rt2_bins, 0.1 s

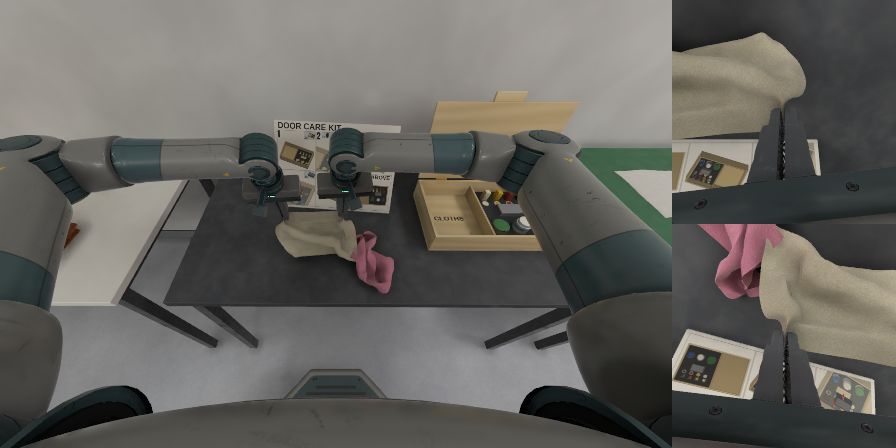R 595 -18 146, 24 1 -97, -8 100 -1, 3. L 580 153 146, 25 1 -97, -8 100 -1, 3. Base. Head 0 52. Camera 132 1 681, 61 0 -79, 0 -100 0

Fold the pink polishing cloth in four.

0 121 133 139 129 124 126 243 123 134 138 128 124 126 244 128 128 128 128 128
